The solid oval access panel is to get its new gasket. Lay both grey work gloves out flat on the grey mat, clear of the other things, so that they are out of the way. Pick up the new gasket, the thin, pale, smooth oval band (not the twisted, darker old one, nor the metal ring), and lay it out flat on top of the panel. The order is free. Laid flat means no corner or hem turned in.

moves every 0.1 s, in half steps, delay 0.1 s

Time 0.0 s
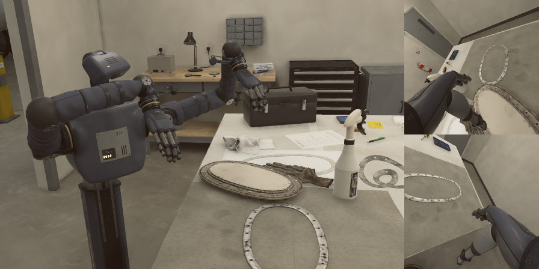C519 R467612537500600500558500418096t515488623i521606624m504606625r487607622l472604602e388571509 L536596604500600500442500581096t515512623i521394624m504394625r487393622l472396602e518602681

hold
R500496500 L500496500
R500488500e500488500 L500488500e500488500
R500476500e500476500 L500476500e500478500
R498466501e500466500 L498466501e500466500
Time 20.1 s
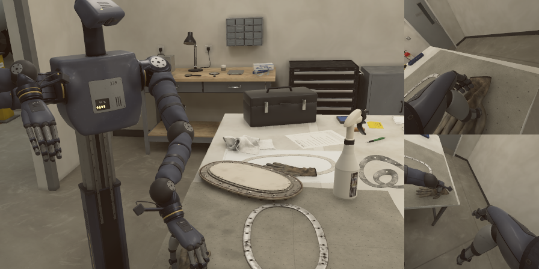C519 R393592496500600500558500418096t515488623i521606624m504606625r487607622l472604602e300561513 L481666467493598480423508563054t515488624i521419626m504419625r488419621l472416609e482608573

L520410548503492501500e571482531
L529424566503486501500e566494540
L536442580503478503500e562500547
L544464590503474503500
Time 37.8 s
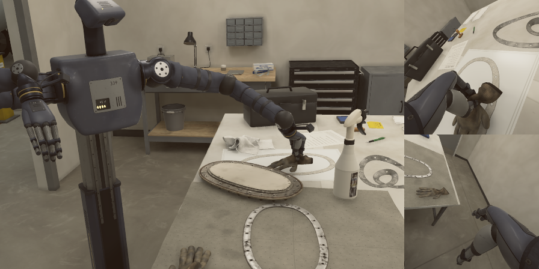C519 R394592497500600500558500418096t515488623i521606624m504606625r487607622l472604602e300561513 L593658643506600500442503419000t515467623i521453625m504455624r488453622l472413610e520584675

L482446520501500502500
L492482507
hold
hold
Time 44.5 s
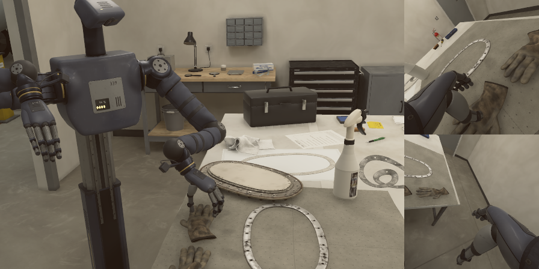C519 R393592496500600500558500418096t515488623i521606624m504606625r487607622l472604602e300561513 L495658534498600492407502535069t515495624i521411625m504411625r487411622l473412609e508623621

L549446569492470520500e527484561
L552464579492470520500
L555478584492470520500
L557490586492470520500
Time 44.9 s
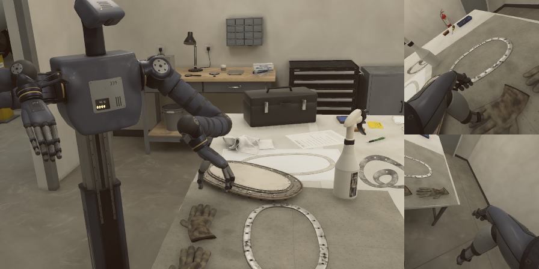C519 R394592497500600500558500418096t515488623i521606624m504606625r487607622l472604602e300561513 L506647549487598484402490515070t515496624i521411625m504411625r487410622l473410609e513620637

L557494586492470518500
L555494586492468518500e512460602
L555496586492468520500
L555496586492470520500
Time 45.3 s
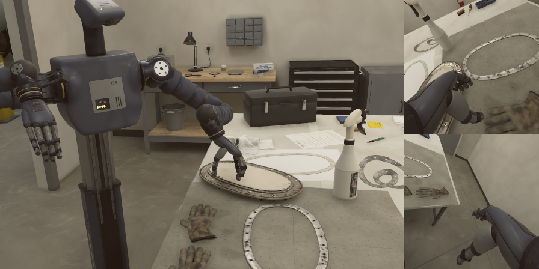C519 R394592497500600500558500418096t515488623i521606624m504606625r487607622l472604602e300561513 L517645568478594473403476493070t515496624i521411625m504411625r487410622l473410609e515611660

L553496585494472517500
L543496571495476515500
L532496558496480512500e503420565
L526496552495482510500e501416555
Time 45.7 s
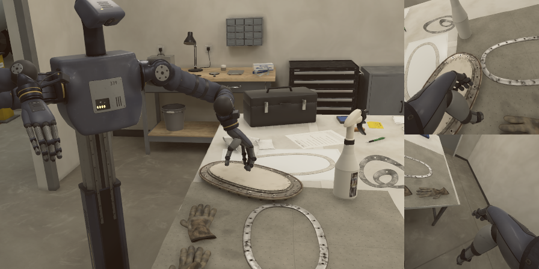C519 R394592497500600500558500418096t515488623i521606624m504606625r487607622l472604602e300561513 L527645584473589463410462476070t515496624i521411625m504411625r487410622l473410609e515595678

L523496551495482510500e485452550
L520498554496482512500e459514549
L520498561496482512500e443548547
L521496569494480513500e434552546
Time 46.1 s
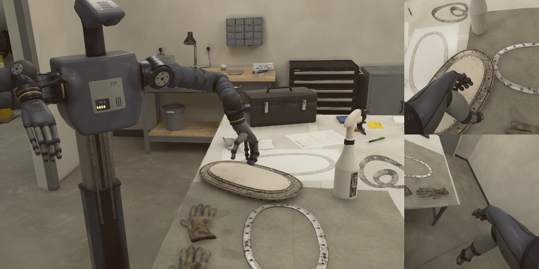C519 R393592496500600500558500418096t515488623i521606624m504606625r487607622l472604602e300561513 L532644596471585456418454466070t515496624i521411625m504411625r487410622l473410609e507594689

L520496584493474515500e423552545
L515496599494470517500e412550545
L506494604494470517500e411542541
L501494602492470518500e417532535
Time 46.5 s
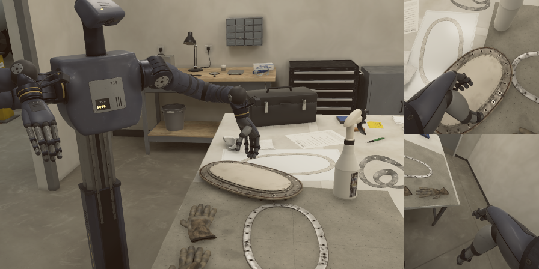C519 R394592497500600500558500418096t515488623i521606624m504606625r487607622l472604602e300561513 L536642615471578445432442454070t515496624i521411625m504411625r487410622l473410609e488605699

L499494601492470518500e423524528
L497494601492470520500e427518523
L497496601492470520500e434512518
L494500600492470520500e440508516
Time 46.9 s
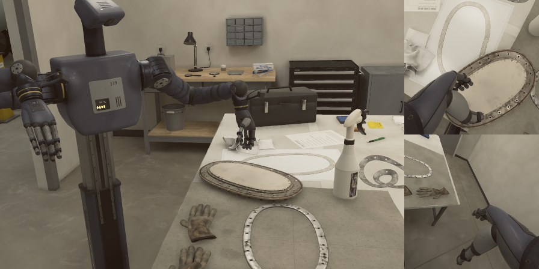C519 R393592497500600500558500418096t515488623i521606624m504606625r487607622l472604602e300561513 L535641637474570434453431445070t515496624i521411625m504411625r487410622l473410609e472609704

L488504600492470520500e442506515
L479516593492470518500
L465536579492470518500
L457552556494474517500
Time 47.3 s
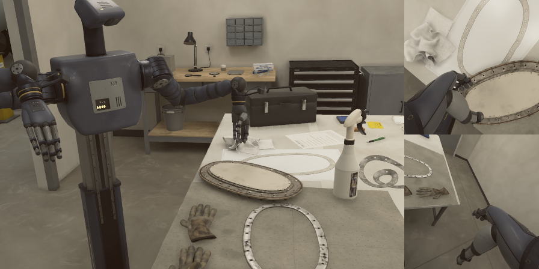C519 R394592497500600500558500418096t515488623i521606624m504606625r487607622l472604602e300561513 L532643657481562424477422442070t515496624i521411625m504411625r487410622l473410609e458611706

L455558527496482512500
L462550506498490507500
L480526499
hold
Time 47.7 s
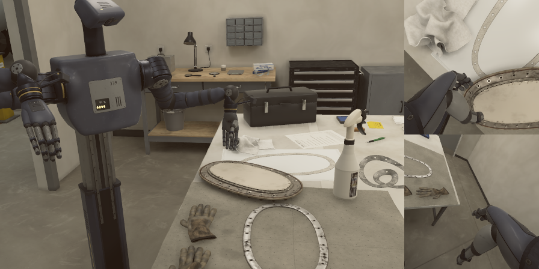C519 R393592497500600500558500418096t515488623i521606624m504606625r487607622l472604602e300561513 L523654662486558420490419443070t515496624i521411625m504411625r487410622l473410609e449614705

L502500499
hold
hold
hold
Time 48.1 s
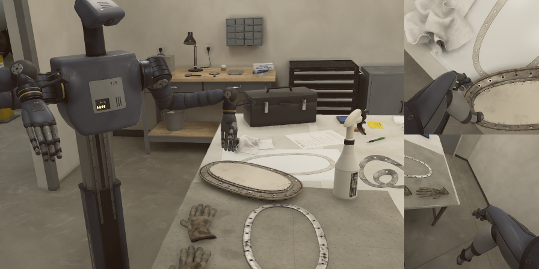C519 R394592497500600500558500418096t515488623i521606624m504606625r487607622l472604602e300561513 L523654662486558420490419442070t515496624i521411625m504411625r487410622l473410609e449614705

Lt500501500i499498500m500503500
Lt500505501i498493501m500517493r500510499l500503501
Lt500511500i496487500m501540474r501534485l503527500
Lt500514499i495486499m502541457r502547461l507549482
Lt500511498m502526462r503537450l506547458
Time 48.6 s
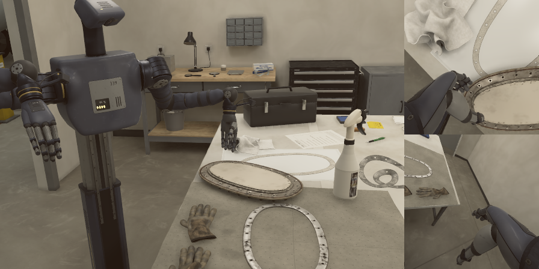C519 R394592497500600500558500418096t515488623i521606624m504606625r487607622l472604602e300561513 L523654662486558420490419442068t515504625i518400626m504440610r488434615l474426611e449614705

Lm501508475r502516460l504523453
Ll500503471
Lm500500495l499497489
Lr500500498l500499496
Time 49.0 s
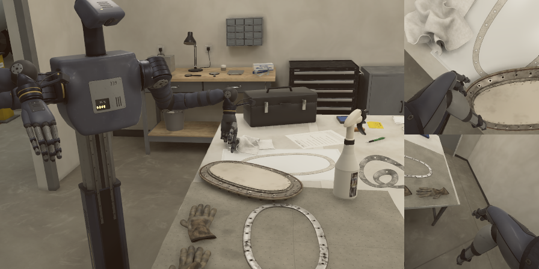C519 R393592497500600500558500418096t515488623i521606624m504606625r487607622l472604602e300561513 L523654662486558420490419442071t515512623i515396624m506456576r490460567l479462564e449614705

hold
hold
Ll500500499
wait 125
L500508500t500487501i499508501
L500516500t500484501i499512501
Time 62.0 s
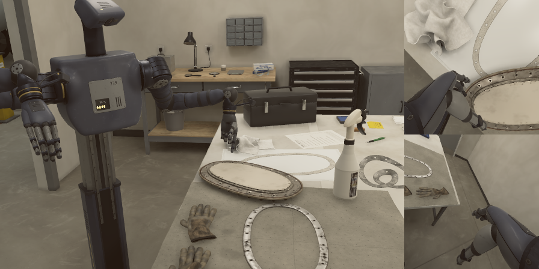C519 R393592497500600500558500418096t515488623i521606624m504606625r487607622l472604602e300561513 L523654662486558420490419442071t515512623i515396624m506456575r490460566l478461560e449615704

L500520500t500486501i500512501
L498522501t500495500
L498522501t500493500i500501500l501500499
L501520502t501484500i501511501m501500497r500500497l501500497
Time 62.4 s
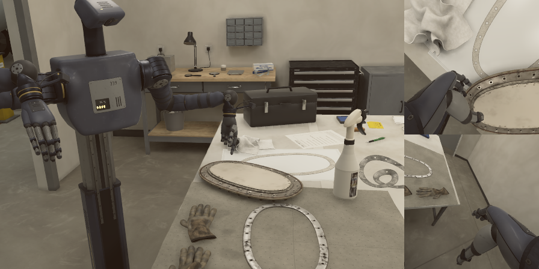C519 R394592497500600500558500418096t515488623i521606624m504606625r487607622l472604602e300561513 L523659662485558420490419443049t515497624i515410626m506456575r490460566l478461560e448616703

L501520502500502500500t500497500i500500499m501500500r500500499l501500500
L500522500t500493500i500508500m500500498r500500499l500500499
L500522500t499509500i499495499m500500501r500500502l500500501
L499520498l500500501
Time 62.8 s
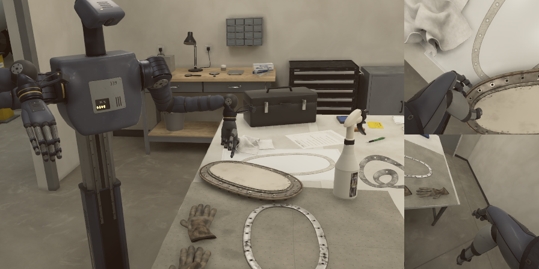C519 R394592497500600500558500418096t515488623i521606624m504606625r487607622l472604602e300561513 L523663662485558420489419443037t515488625i515415626m506456573r490460565l479461559e448617703

L497514491t500508500i500495499
L496510484
L498504482
L497500480
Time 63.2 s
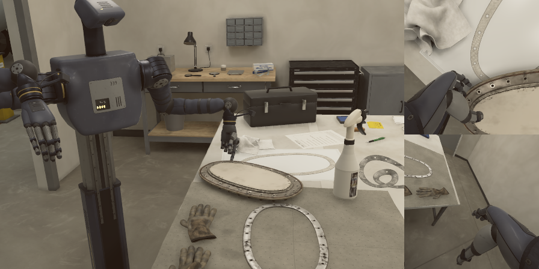C519 R393592497500600500558500418096t515488623i521606624m504606625r487607622l472604602e300561513 L522666660485558420489419443047t515495625i515411625m506456574r490460566l479461560e448618702

L495500481
L495500481
L496500482i500504501
L496498484
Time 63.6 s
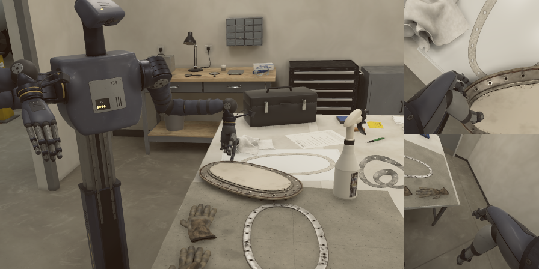C519 R394592497500600500558500418096t515488623i521606624m504606625r487607622l472604602e300561513 L522666657485559421489419442049t515496625i515407625m506456574r490460566l479461560e448619701

L500486494i501505501
L499474496i501506501
L492476490i501506501
L485484482
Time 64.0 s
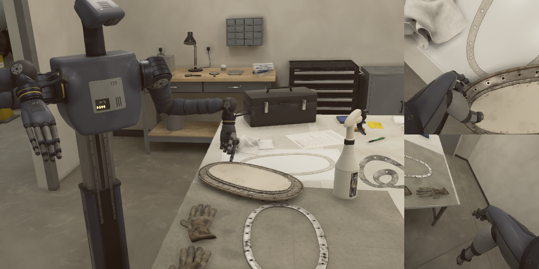C519 R393592497500600500558500418096t515488623i521606624m504606625r487607622l472604602e300561513 L521663655485559420489419442047t515496625i515411626m506456574r490460566l479461560e448618701

L478492476i500499500
L475496473
L475498473i500497499
L478500474
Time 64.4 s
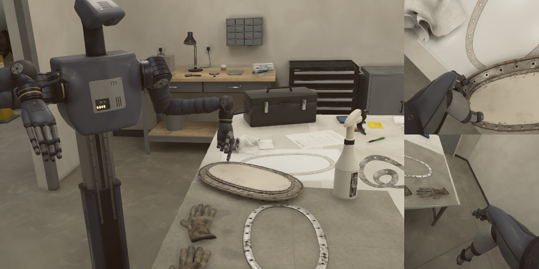C519 R393592497500600500558500418096t515488623i521606624m504606625r487607622l472604602e300561513 L517661650485558420489419443047t515496625i515412626m506456574r490460566l479461560e445619701

L480504475
L482512479
L489522487
L497526499
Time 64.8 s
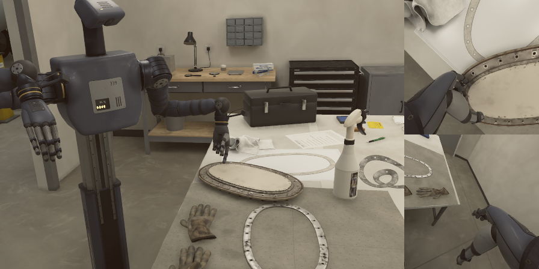C519 R394592497500600500558500418096t515488623i521606624m504606625r487607622l472604602e300561513 L513662645485559420489419442046t515496625i515413625m506456574r490460566l479461560e442621699

L501522515498500501500
L507510530i499489501
L507490536i498484500
L507468536i498481500
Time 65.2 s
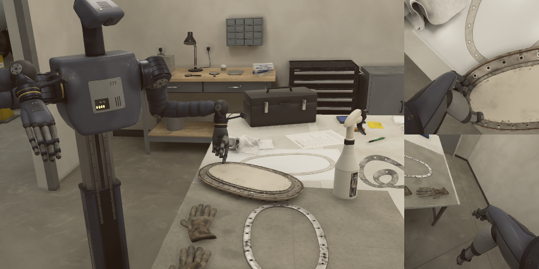C519 R393592496500600500558500418096t515488623i521606624m504606625r487607622l472604602e300561513 L513664649485559420489419443044t515496625i516418626m506456574r490460566l479461560e441619700

L505450526i500492499
L503440514i500501500
L500440506i501505500
L501450504
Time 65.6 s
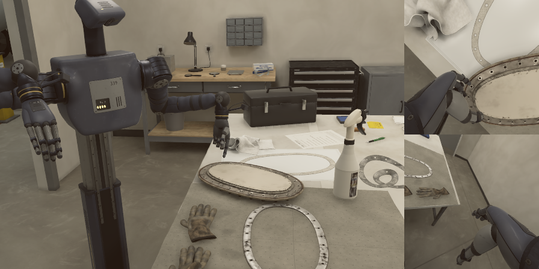C519 R394592497500600500558500418096t515488623i521606624m504606625r487607622l472604602e300561513 L514653654485558420489419443049t515496625i515407625m506456574r490460566l479461560e442616703

L501472504e506486511
Li500501500
hold
L500500500
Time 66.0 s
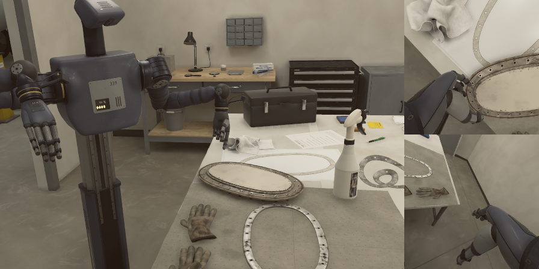C519 R394592497500600500558500418096t515488623i521606624m504606625r487607622l472604602e300561513 L514648655485558420489419443048t515496625i515410625m506456574r490460566l479461560e443614705

L502502499
L512512508496498500500
L522524520490496502500
L524532525488496502500
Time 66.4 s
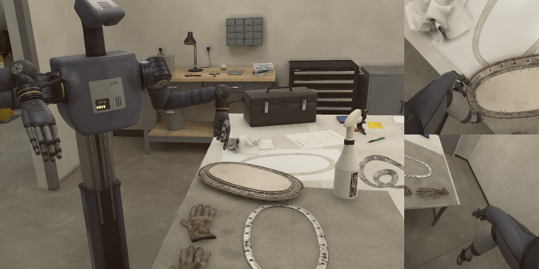C519 R393592496500600500558500418096t515488623i521606624m504606625r487607622l472604602e300561513 L516650656486556419490417445048t515496625i515411625m506456574r490460566l479461560e444615704

L524534525488496502500
L518538519490496502500
L510542511492496501500
L503544503
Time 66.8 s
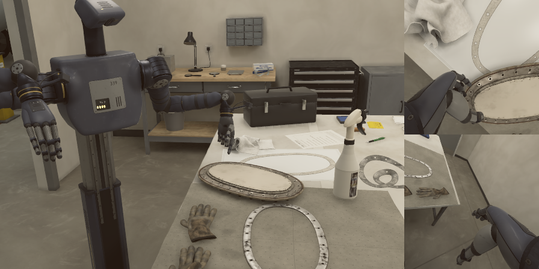C519 R394592497500600500558500418096t515488623i521606624m504606625r487607622l472604602e300561513 L520658660487549414493413452048t515496625i515411625m506456574r490460566l479461560e444618702

L500542496498498501500
L498532484
L496522472
L494512466
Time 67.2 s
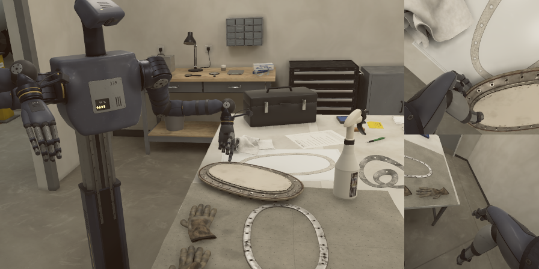C519 R393592497500600500558500418096t515488623i521606624m504606625r487607622l472604602e300561513 L520666658488547413494412454048t515496625i515411625m506456574r490460566l479461560e444621699

L495504468
L495500476
Li500506501
hold
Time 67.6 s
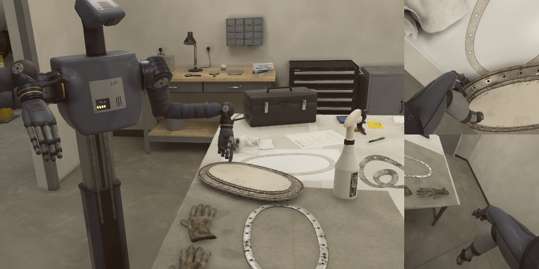C519 R394592497500600500558500418096t515488623i521606624m504606625r487607622l472604602e300561513 L520667653488547413494412453050t515496625i515405625m506456574r490460566l479461560e444622698

Li500509501
L499496496i500510501
L500484494i500511501
L497474491i501511501
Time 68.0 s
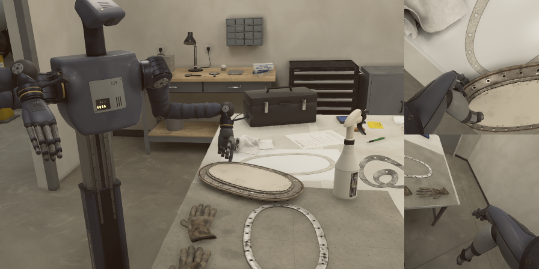C519 R394592497500600500558500418096t515488623i521606624m504606625r487607622l472604602e300561513 L520666653488547413494412453050t515496625i514406625m506456574r490460566l479461560e444622698

L493470488i501512501
L488474485i501512501
L485484482
L480492480i501511501
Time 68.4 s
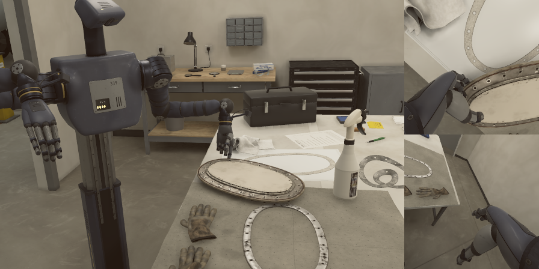C519 R394592497500600500558500418096t515488623i521606624m504606625r487607622l472604602e300561513 L517662650488547413494412453048t515496625i515410625m506456574r490460566l479461560e443621699

L479496478i501511501
L478496476
L482504479
L486512484
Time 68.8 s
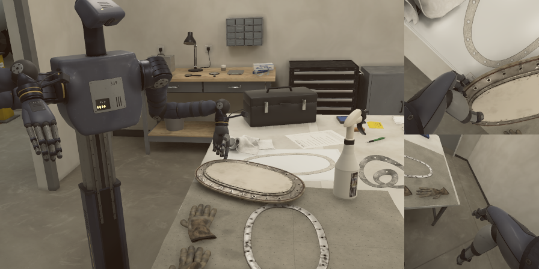C519 R394592497500600500558500418096t515488623i521606624m504606625r487607622l472604602e300561513 L513662645488547413494412453047t515496625i515412626m506456574r490460566l479461560e439622697

L493520492
L499522496
L500514500i500508500
hold
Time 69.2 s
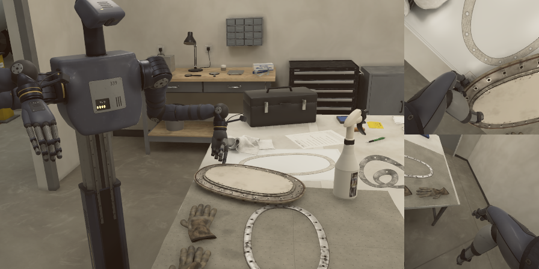C519 R394592497500600500558500418096t515488623i521606624m504606625r487607622l472604602e300561513 L512666644488547412494412454047t515496625i515412626m506456574r490460566l479461560e438624696

hold
Li500507500
L499498503
L500498511i500507500
L501496521i500506500
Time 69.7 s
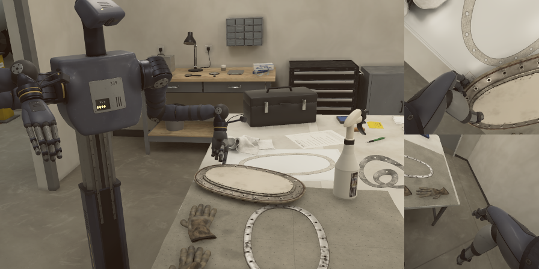C519 R394592497500600500558500418096t515488623i521606624m504606625r487607622l472604602e300561513 L512666645488547412494412454047t515496625i515412626m506456574r490460566l479461560e438623696

L504496528
L505496530502502499500
L505488524508512499500i501501500
L506478517516522496500i500495500
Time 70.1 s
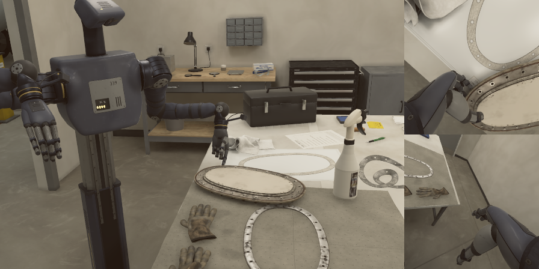C519 R393592497500600500558500418096t515488623i521606624m504606625r487607622l472604602e300561513 L513665651485549414492413452044t515496625i515417626m506456574r490460566l479461560e439621699

L510476511521528494500i500494500
L512476508523532494500i500495500
L514478508523536492500
L515478507524538489500
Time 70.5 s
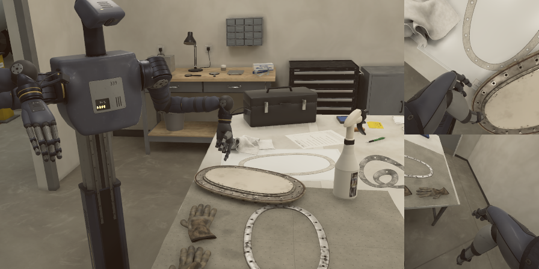C519 R394592497500600500558500418096t515488623i521606624m504606625r487607622l472604602e300561513 L515660654469563429474422442047t515496625i515411626m506456574r490460566l479461560e448615704

L515480505525540487500
L517480505524542485500
L517482505524544483500
L516484503522548479500e520490503
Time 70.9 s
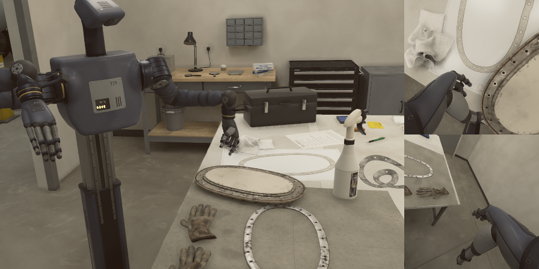C519 R394592497500600500558500418096t515488623i521606624m504606625r487607622l472604602e300561513 L518657656459578454448438442047t515496625i515411626m506456574r490460566l479461560e457608708

L518486502521550475500e508502497
L518488502518550474500e498510494
L518490502516550473500e485518493
L516492503513552472500e468534484
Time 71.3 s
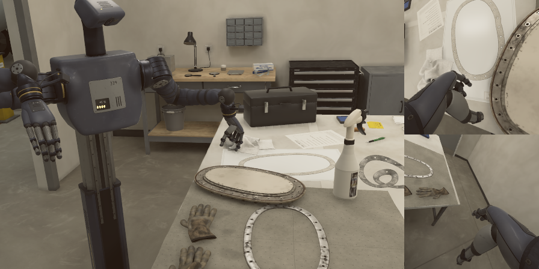C519 R393592497500600500558500418096t515488623i521606624m504606625r487607622l472604602e300561513 L522654657463591482418458460047t515496625i515411626m506456574r490460566l479461560e457610707

L516494503510554471500e452544475
L516494503506554470500e444536476
L517496505502556471500e441528479
L515498505500556472500e445514488
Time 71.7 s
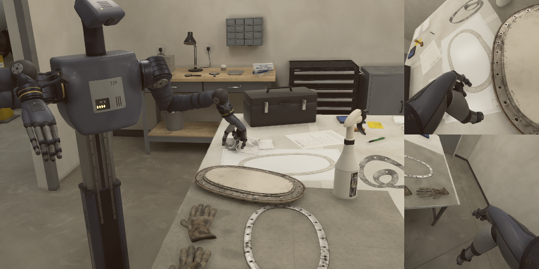C519 R394592497500600500558500418096t515488623i521606624m504606625r487607622l472604602e300561513 L527653659479598499402479496047t515496625i515411626m506456574r490460566l479461560e447617702

L515500505497556474500e448512487
L515502507495556476500e457516482
L515504507495556481500e474510488
L517504505495556487500e498492505
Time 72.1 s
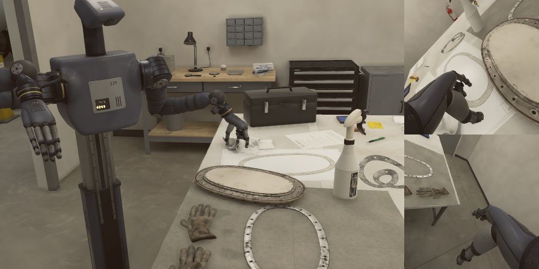C519 R393592497500600500558500418096t515488623i521606624m504606625r487607622l472604602e300561513 L531654660497600501407497538047t515496625i515411626m506456574r490460566l479461560e438620700

L517506505495554493500e517494506
L517508505499554498500e532496507
L516508503500554500500e542488515
L513508501500552500500e545482518
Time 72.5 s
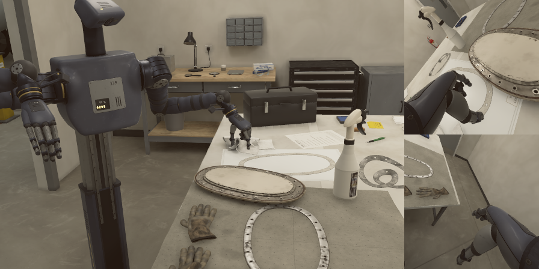C519 R394592497500600500558500418096t515488623i521606624m504606625r487607622l472604602e300561513 L534655661500600500430500572047t515496625i515411626m506456574r490460566l479461560e444617702

L511510502500550500500
L510510503500548500500
L507512502500546500500
L504514500500544500500
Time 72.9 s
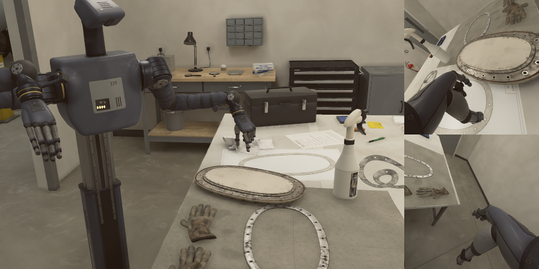C519 R393592497500600500558500418096t515488623i521606624m504606625r487607622l472604602e300561513 L536658661500600500460500592047t515496625i515411626m506456574r490460566l479461560e454614705

L504514500500542500500
L503516501500540500500
L498516501500536500500
L496516500500532500500
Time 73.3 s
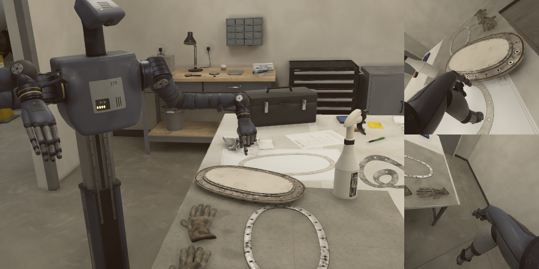C519 R394592497500600500558500418096t515488623i521606624m504606625r487607622l472604602e300561513 L537661661500600500490500599047t515496625i515411626m506456574r490460566l479461560e462612705

L494518500500530500500
L492518501500526500500
L494512500500514500500
hold
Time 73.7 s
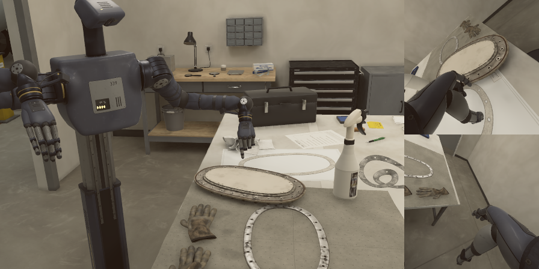C519 R394592497500600500558500418096t515488623i521606624m504606625r487607622l472604602e300561513 L535665661500600500508500600047t515496625i515411626m506456574r490460566l479461560e465612704

hold
hold
L499514498500496500500
L499528496500490500500
L498534494500490500500
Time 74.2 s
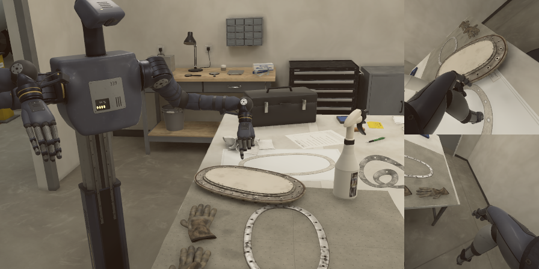C519 R393592497500600500558500418096t515488623i521606624m504606625r487607622l472604602e300561513 L535667661500600500505500600047t515496625i515411626m506456574r490460566l479461560e464614704

L498532494500492500500
L499528496
L499524498
L499518498
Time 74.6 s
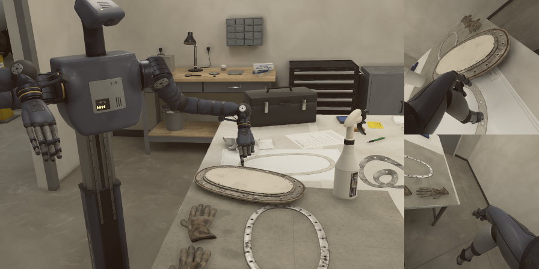C519 R393592497500600500558500418096t515488623i521606624m504606625r487607622l472604602e300561513 L535673660500600500501500600047t515496625i515411626m506456574r490460566l479461560e463616702

L500514500
hold
hold
hold
